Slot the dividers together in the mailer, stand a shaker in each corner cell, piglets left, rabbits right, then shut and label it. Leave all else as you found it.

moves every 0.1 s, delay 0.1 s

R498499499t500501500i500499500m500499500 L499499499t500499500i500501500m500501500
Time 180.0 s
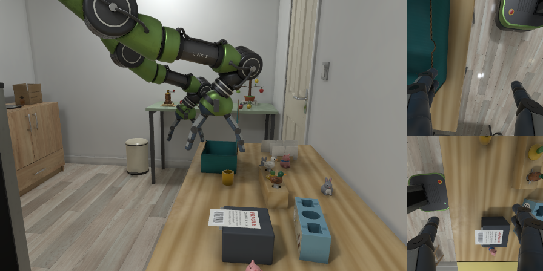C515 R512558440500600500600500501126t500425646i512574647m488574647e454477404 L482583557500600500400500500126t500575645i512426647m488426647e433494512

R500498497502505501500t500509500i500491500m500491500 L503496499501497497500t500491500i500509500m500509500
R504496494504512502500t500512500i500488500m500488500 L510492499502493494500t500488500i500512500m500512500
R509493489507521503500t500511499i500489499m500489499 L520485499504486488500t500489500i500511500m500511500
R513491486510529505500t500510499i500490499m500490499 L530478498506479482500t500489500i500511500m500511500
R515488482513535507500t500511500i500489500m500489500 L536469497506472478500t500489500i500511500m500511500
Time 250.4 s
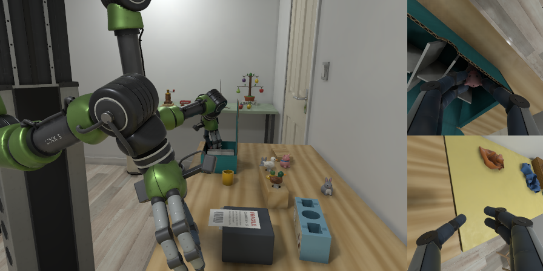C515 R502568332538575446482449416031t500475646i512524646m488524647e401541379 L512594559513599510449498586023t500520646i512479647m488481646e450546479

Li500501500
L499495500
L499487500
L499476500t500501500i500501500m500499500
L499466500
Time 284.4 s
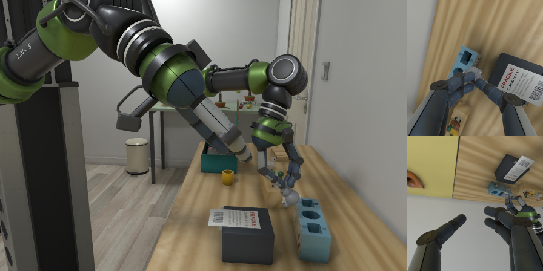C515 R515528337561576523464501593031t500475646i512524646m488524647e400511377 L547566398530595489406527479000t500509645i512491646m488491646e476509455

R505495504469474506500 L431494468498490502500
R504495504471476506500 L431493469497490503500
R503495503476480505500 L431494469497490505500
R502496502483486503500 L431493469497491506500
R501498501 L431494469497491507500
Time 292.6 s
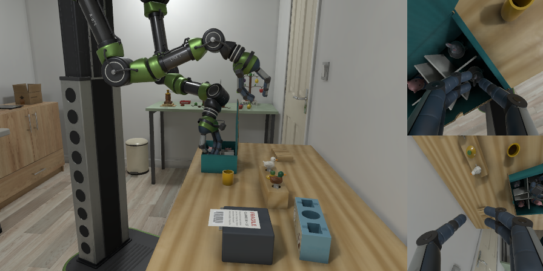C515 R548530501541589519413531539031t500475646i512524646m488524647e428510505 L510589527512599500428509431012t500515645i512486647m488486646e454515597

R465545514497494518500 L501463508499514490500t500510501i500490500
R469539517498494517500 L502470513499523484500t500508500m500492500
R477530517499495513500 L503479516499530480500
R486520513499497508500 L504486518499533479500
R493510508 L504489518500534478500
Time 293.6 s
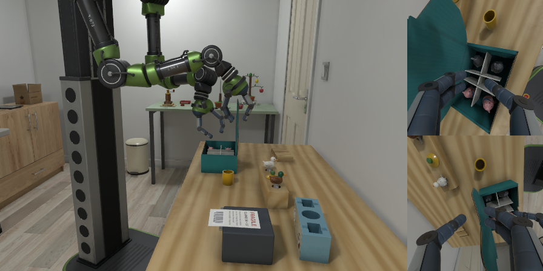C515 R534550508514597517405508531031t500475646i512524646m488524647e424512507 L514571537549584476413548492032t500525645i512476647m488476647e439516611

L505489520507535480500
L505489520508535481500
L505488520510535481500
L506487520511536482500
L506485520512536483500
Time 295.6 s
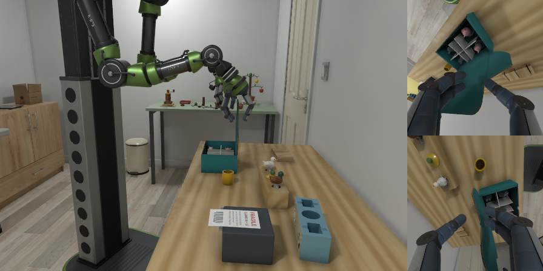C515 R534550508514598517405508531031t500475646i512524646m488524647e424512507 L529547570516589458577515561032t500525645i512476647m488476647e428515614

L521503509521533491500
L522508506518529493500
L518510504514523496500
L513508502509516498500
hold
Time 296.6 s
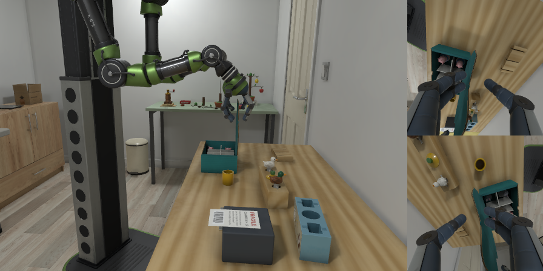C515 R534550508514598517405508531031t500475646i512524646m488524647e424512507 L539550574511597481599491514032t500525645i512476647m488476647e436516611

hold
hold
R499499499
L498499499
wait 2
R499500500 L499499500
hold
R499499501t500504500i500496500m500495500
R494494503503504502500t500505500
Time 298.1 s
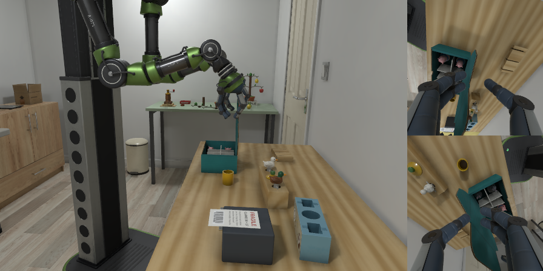C515 R526548512505597524412493547016t500483646i512517646m488516647e424512508 L539550574511597481599491514032t500525645i512476647m488476647e436516611

R466546525502524516500t500502499i500499499m500498499
R476555527501526510500t500505498i500496499m500495499
R488558530499530505500t500507497i500494498m500494498
R497556532497533502500m500494498
R501545531495536501500t500495502i500502501m500504501
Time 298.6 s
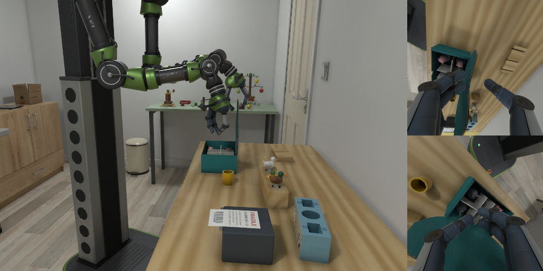C515 R515568523496596526439477576004t500490643i512512645m488510645e420513511 L539550574511597481599491514032t500525645i512476647m488476647e436516611

R500533529494537500500i500504502
R496524525493538498500
R493519522492536497500
R492518516492529496500
R493518511494521496500
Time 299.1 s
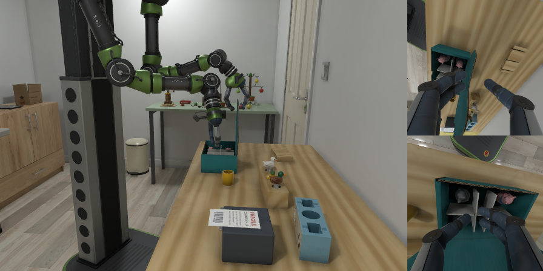C515 R514582534509598516486486598013t500484645i512514646m488515646e425511517 L539550574511597481599491514032t500525645i512476647m488476647e436516611

R496520505496512497500
R498521502t500503500i500497500m500497500
R499520500t500504500i500496500m500496500
R499518500t500504500i500496500
R499512500t500504500i500496500m500496500
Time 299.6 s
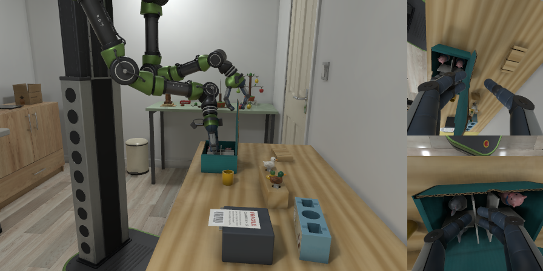C515 R513590536514599509500491600008t500487645i512512646m488512646e427510520 L539550574511597481599491514032t500525645i512476647m488476647e436516611

Rt500504500i500496500m500496500
Rt500504500i500496500m500496500
Rt500504500i500495500m500496500
Rt500501500i500499500m500501500
Rt500505497i500497498m500497498
R499500501t500509495i500493496m500493496
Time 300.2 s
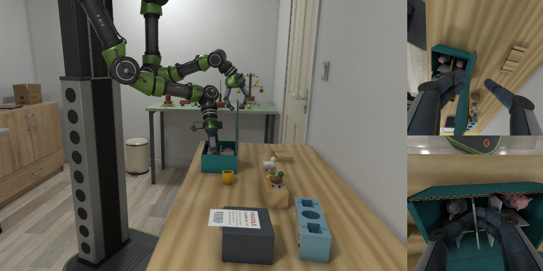C515 R513593536514599509500491600000t500491646i512508647m488509647e428509520 L539550574511597481599491514032t500525645i512476647m488476647e436516611

R499500503t500512494i500491496m500490496
R499499505i500491496
R499499506t500510495
hold
hold
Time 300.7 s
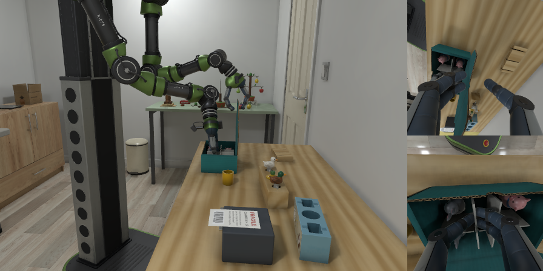C515 R513593537514599509500491600000t500492644i512507646m488508646e429509521 L539550574511597481599491514032t500525645i512476647m488476647e436516611

hold
hold
Rt500505498i500495498m500496498
R499498500t500500501i500499500m500499500
Rt500499500i500502500m500502500
Rt500498500i500503500m500503500
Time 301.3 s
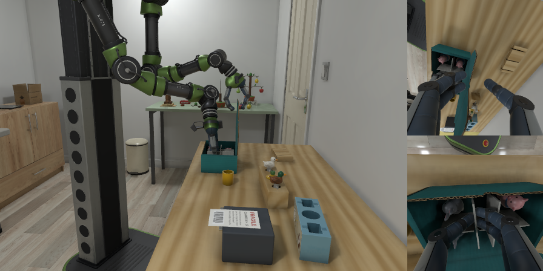C515 R514593538514599509500491600000t500491645i512508646m488508646e429509521 L539550574511597481599491514032t500525645i512476647m488476647e436516611

Rt500497499i500504500m500504500
R499498499t500497500
R499488499t500497500i500503500m500503500
R499476499501498500500t500495500i500505500m500504500
R501467495504491503500t500488500i500512500m500511500
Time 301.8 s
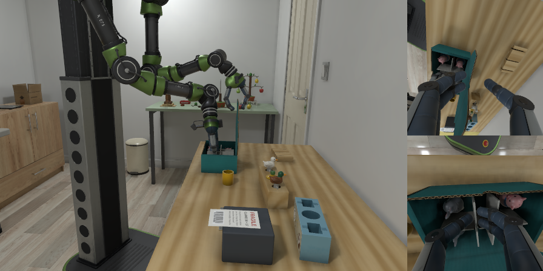C515 R514591538514599509500491600008t500487645i512512646m488513646e429509521 L539550574511597481599492514032t500525645i512476647m488476647e436516611

R503465491507482506500
R506468485510472506500
R507471480511465504500
R504467474510461500500t500499501
R502458469508461496500t500499501m500501500
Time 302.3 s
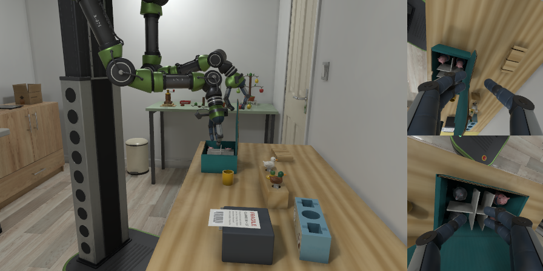C515 R516577533501597524468478592030t500476645i512524646m488523646e426511517 L539550574511597481599492514032t500525645i512476647m488476647e436516611

R502447465504463491500
R505441463501465487500
R514440463496466484500
R524445463492467482500
R533461466490469482500
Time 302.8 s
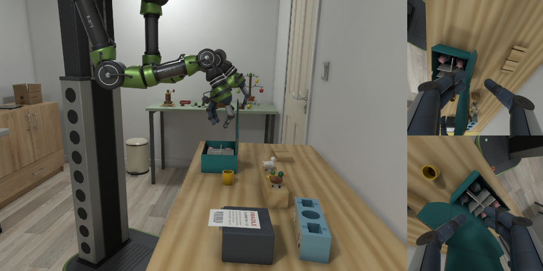C515 R519555519502596527423484562032t500475646i512524646m488524646e419513510 L539550574511597481599491514032t500525645i512476647m488476647e436516611

R537479470489472483500
R533496478491478487500
R524505485494484491500
R513507492497491495500
hold
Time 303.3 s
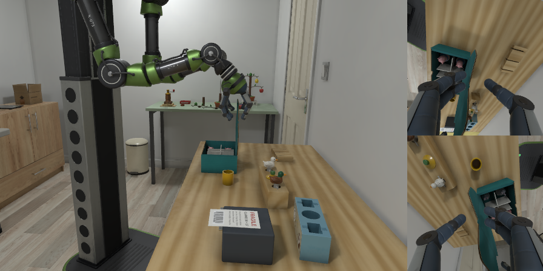C515 R533549508513597518406507533032t500475646i512524646m488524646e424512507 L539550574511597481599492514032t500525645i512476647m488476647e436516611

R501501499
hold
hold
hold
R499508501500499500500 L498508501500499500500
R499516502500498500500 L496516502
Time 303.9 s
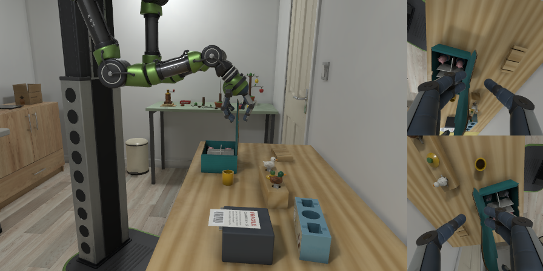C515 R534550508514597518405509531032t500475646i512524646m488524646e424512507 L539550574511597481599491514032t500525645i512476647m488476647e436516611

R499524502 L495524503
R499526502t500505500i500496500m500496500 L497526502500499499500t500496500i500505500m500504500
R499525501i500495500 L498525501t500495500m500505500
R499522500t500506500m500496500 L498522500i500505500m500505500
R499514500t500506500i500495500m500496500 L498514500t500495500i500506500m500505500
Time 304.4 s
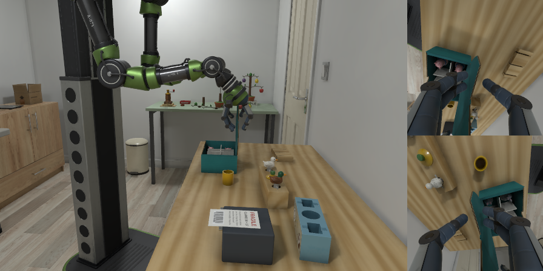C515 R534560509514597518405508529024t500479646i512520646m488521646e423512507 L538560574512597481598491516025t500521645i512480647m488479647e434516612

Rt500506500i500495500m500496500 Lt500495500i500506500m500505500
Rt500506500i500495500m500496500 L499501500t500495500i500506500m500505500
Rt500506500i500495500m500496500 Lt500495500i500506500m500505500
Rt500506500i500495500m500496500 Lt500495500i500506500m500505500
Rt500506500i500495500m500496500 Lt500495500i500506500m500505500
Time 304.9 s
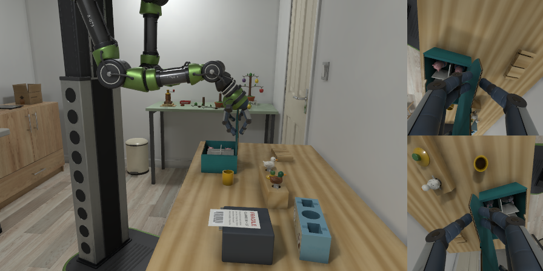C515 R534562509514597518405508529009t500488646i512514647m488515646e423512507 L538563574512597481598491516010t500514645i512488647m488486647e433516612

Rt500506500i500495500m500496500 Lt500495500i500506500m500505500
Rt500502500i500495500m500496500 Lt500495500i500505500m500505500
R497500500500504501500t500500499i500495500m500501500 L498499500499496502500t500499499i500501499m500501499
R495500500501509503500t500503499i500499500m500499500 L496499500499491504500t500497498i500503498m500504498
R493500501502515505500t500507498i500498499m500497499 L493500500498485506500t500493496i500505497m500506497
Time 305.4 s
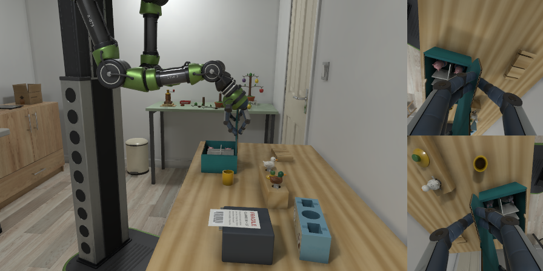C515 R534562509514597518405508531002t500491646i512507647m488513647e423512507 L538563574511597481598492518002t500510646i512494647m488490647e433516612

R492499502503519507500t500510496i500497498m500494498 L491499499498481507500t500492497m500508497
R491499504504522508500t500510495i500495497m500492497 L490499498497477508500
R490499505505525509500 L490499497496474509500t500493497
R490499506507527509500t500509496 L489499496495472510500
R490499508508529509500 L489499494494471510500
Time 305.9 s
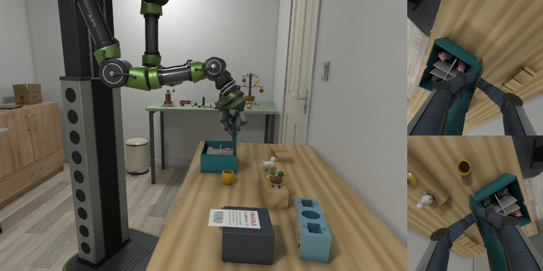C515 R531563509509598519418496558000t500494645i512507646m488513647e424512508 L535563574507598479588504547000t500509645i512496646m488490647e436516611

R491499510509531508500 L489499492492469510500
R491499511510533507500 L490499491491467509500
R492500512511536505500 L490500490490465507500
R491500512512537503500 L490500489489463505500
R491501513513538501500 L489501489488462502500
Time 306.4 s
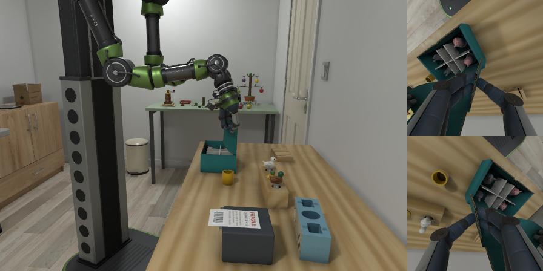C515 R527563513510595529454479586000t500494645i512508646m488510646e427511509 L531563571506595470556521580000t500510645i512495646m488493646e439516610

R490501513513538498500 L488502489487462500500i500505498m500503498
R488503513513535493500i500493497m500496498 L485503489486465495500
R485505512511530488500 L483505491487470490500
R482508509508519483500 L480509494490481484500
R479510506504510479500 L478511497493491480500
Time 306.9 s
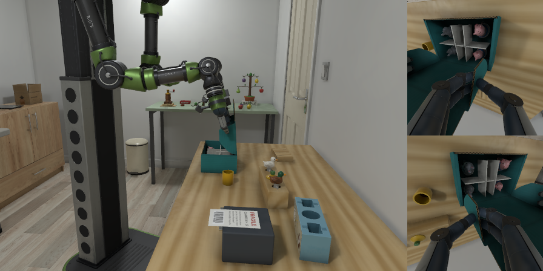C515 R523564517534588534498464593000t500494645i512509647m488511646e420513510 L526564567530588462514536592000t500509644i512493646m488492646e433516613

R477513504501503476500 L477514499495497476500
R477516503499500474500 L477516500497500475500
R479518503498499474500 L478518501497501474500
R481518503498499474500 L480519500498501475500
R483518503499500476500t500507497i500491496m500494497 L482520500497501476500
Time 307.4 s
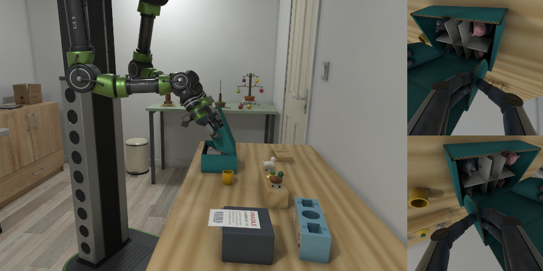C515 R515569518563571532491466593000t500495645i512510647m488511646e395516508 L518569567559570460521534592000t500509644i512493647m488492646e419511628

R485518503499499477500 L485519500498501478500
R487517502498499480500 L487518500499502481500
R489516502497498482500 L489516500500503483500
R491515501494496484500 L491516501504504484500
R492514500491494486500 L492515502507505484500
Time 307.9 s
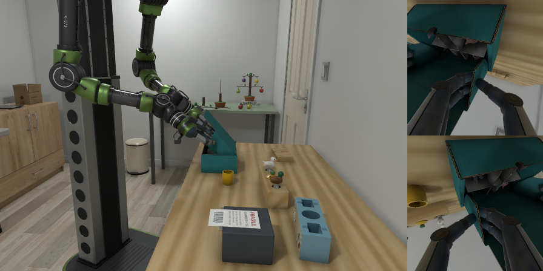C515 R510576518581550531481473594000t500494645i512509646m488511646e382515506 L513576567576550459531527591000t500509644i512493647m488492646e420509639

R493513500491495487500 L494514502507505485500i500507497m500505498
R494512500493496488500 L495512501505504487500
R496508501496498491500 L496509500
L498505499501501496500
hold
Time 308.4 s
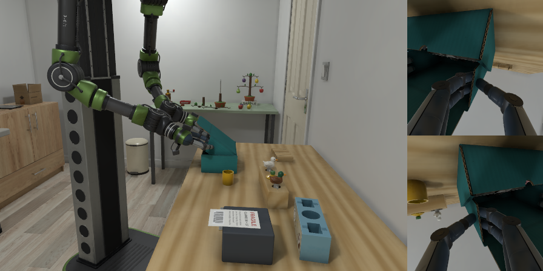C515 R508581518587539530473486595000t500494645i512510646m488511646e380515506 L511581568582539458540514591000t500509644i512493647m488492646e425509640

R499500501
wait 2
R499500501t500504499i500495498m500497499
R498499501t500501500i500499500m500501500
Rt500499500i500502500m500502500
Rt500497500i500503500m500503500
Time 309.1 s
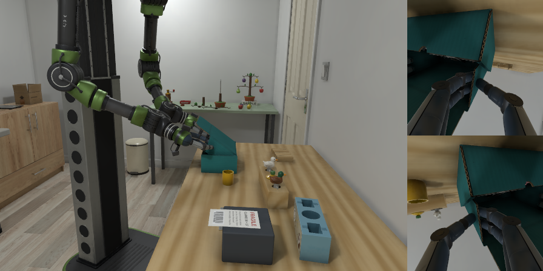C515 R508581518587538530473487595001t500493646i512510647m488512646e380515506 L511581568582538458540514591000t500509644i512493647m488492646e426510640

Rt500497499i500504499m500504500
R498499501t500501499i500499500m500499500
R490496501t500490499i500507500m500507500
R481492501501500500500t500488500i500506500m500506500
R472488501506503500500t500489500m500504500
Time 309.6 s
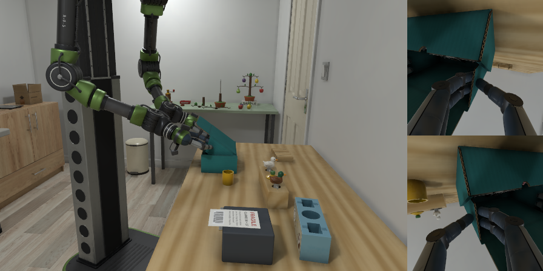C515 R506580519587538531472487595012t500486645i512515647m488516646e379515506 L511581568582539458540514591000t500509644i512493647m488492646e426510640

R467486501512507499500t500496500
R465485503522511498500
R466485507530514497500t500501500 Lt500494498i500508496m500504498
R468485511536515496500
R472484514538515496500
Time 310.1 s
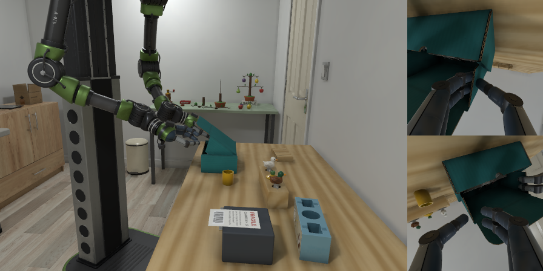C515 R493574520592529528484462591022t500480645i512519646m488519646e367511501 L511581568582538458540514591000t500509644i512493646m488492646e426510640

R477482516538515497500
R483480517538515497500
R491479518538515497500
R497479518538516498500
R503479519538516498500
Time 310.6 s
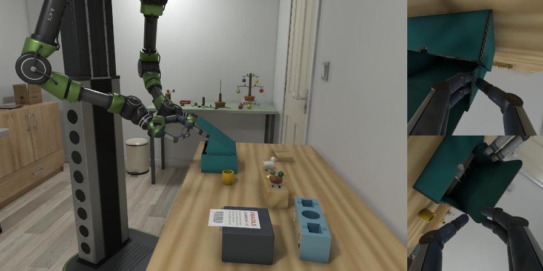C515 R485565527598511517499419559022t500480645i512519646m488519646e362508491 L511581568582539458540514591000t500509644i512493646m488492646e426510640

R507480521537516498500
R510482521536516498500
R513485520534515499500
R518495513525511499500
R523505507515506499500t500503500i500496500m500497500
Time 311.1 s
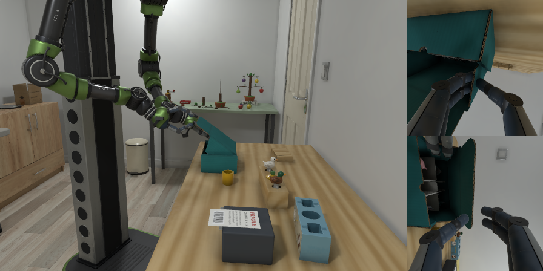C515 R489558534600506498506401509022t500480645i512519646m488519646e368510488 L511581568582539458540514591000t500509644i512493646m488492646e426510640

R524513502507503500500t500504500i500495500
R522514500m500496500
R514510499t500504500i500495500m500496500
R507505499t500504500i500495500
Rt500504500i500495500m500496500
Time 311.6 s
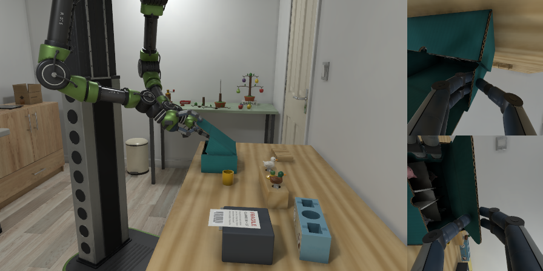C515 R497562535600506494506400499012t500485645i512513647m488514646e374513495 L511581568582539458540514591000t500509644i512493646m488492646e426510640

Rt500504500i500495500m500496500
Rt500499500i500495500
Ri500495500m500496500
Ri500499500m500496501
Rm500496500
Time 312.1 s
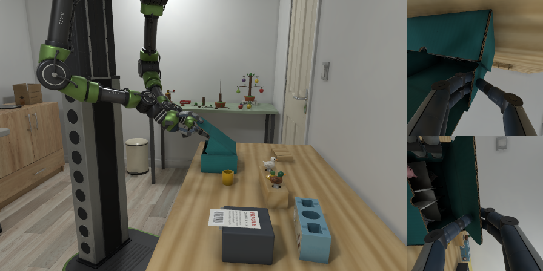C515 R497562535600506494506400500005t500486645i512507647m488509646e374513495 L511581568582539458540514591000t500509644i512493646m488492646e426510640

Rm500495500
Rt500508497i500492497m500495497
Rt500516493i500486494m500489494
Rt500521489i500482491m500485491
Lt500497499i500505498m500502499
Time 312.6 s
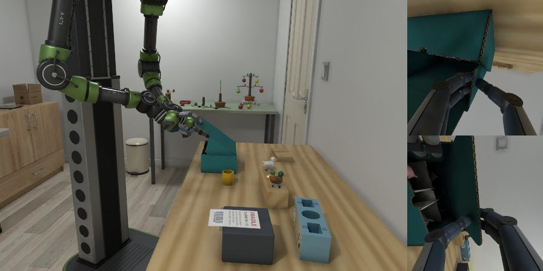C515 R497562535600506494506400500000t500488644i512505646m488505646e374513495 L511581568582539458540514591000t500509644i512493646m488492646e426510640

L499499500t500499500i500501500m500501500
Rt500518491i500483491 L498499500t500502500i500499500m500499500
Lt500503500i500498500m500497500
Lt500504500i500496500m500496500
Lm500497500
L495498500t500507500i500491499m500494500
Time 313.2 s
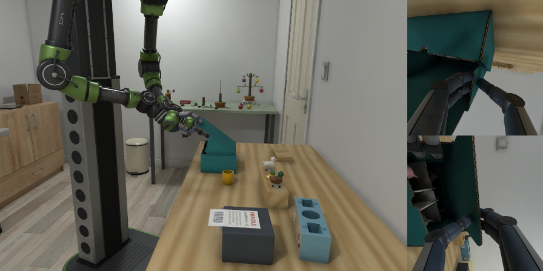C515 R498562535600506494506400500000t500489643i512504646m488505645e374513495 L511581568582539458540514591005t500512644i512490647m488489646e426509640

L487494501m500494500
L478489504501501502500t500497501i500505500m500504501
L472485510503504506500t500497501i500504501m500504501
L471481519505505514500t500497500i500504500m500505500
L474476530506505524500t500495500i500506500m500506500
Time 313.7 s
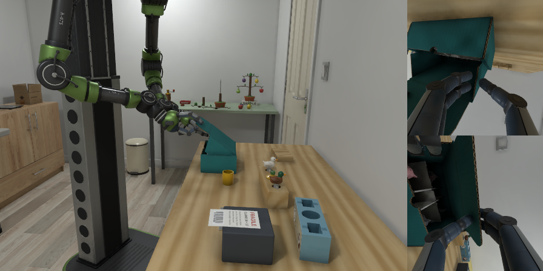C515 R498562535600506494506400500000t500489643i512504646m488505645e374513495 L505578569581541458541514590010t500514645i512488647m488487647e428507646

L481472534504502529500m500506500
L492471532499497529500t500496500i500505500m500506500
L502473527495492526500t500495500i500504499
R499501499500500498500 L516475519495493522500t500499499i500502499m500502499
R498504499500500496500 L530475512496500516500t500496498i500504498m500504498
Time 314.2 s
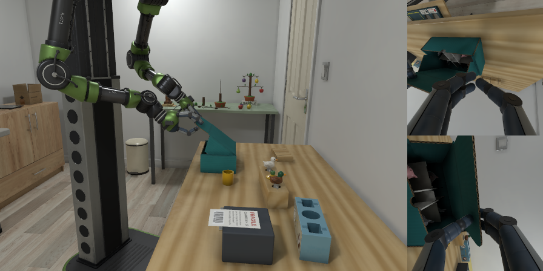C515 R497562536600506494506400500000t500489643i512504646m488505645e374513495 L498568582560569459533526591000t500509645i512494647m488495647e405498651

R496507499500500495500 L543476504498508511500t500494497i500506498m500506497
R494511500499500493500 L552484490501517506500t500493497i500506498m500507497
R492515500499500490500 L557495475504524503500t500496499i500503499m500504499
R490520500499500487500 L557508462505528500500t500499500i500501500m500501500
R489524501499500485500 L554516455504529499500
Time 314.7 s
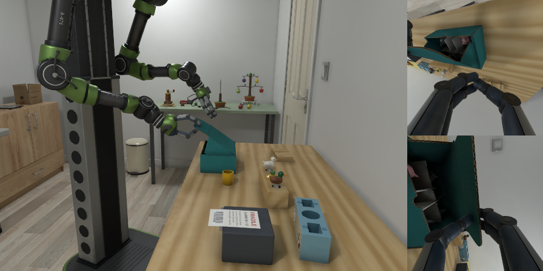C515 R495565535600498494498400500000t500489643i512504646m488505645e375513494 L514561581542576451539534586000t500506644i512497645m488498646e403507622

R489526501499500484500 L549522451503527500500t500499500
R490525501499499485500i500482490m500486493 L546526449503525501500
R493521501499499487500 L544529448503521503500
R495517501500499489500 L542531448503519506500
R497510501500500493500 L538534448504517509500
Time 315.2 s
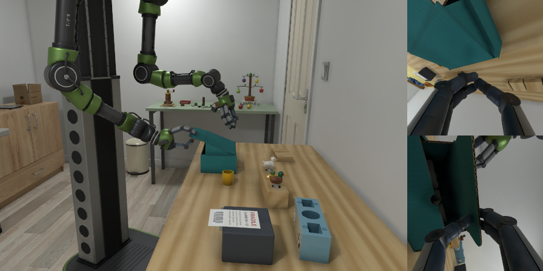C515 R491575535597477495477403502000t500489643i512504646m488505645e382515498 L535570561520580443569530566000t500507645i512497646m488497646e432516613

L534536448505517512500
L525536450505516513500
L515534453506515512500
L504527463505512510500
R499499501 L496520473504509507500
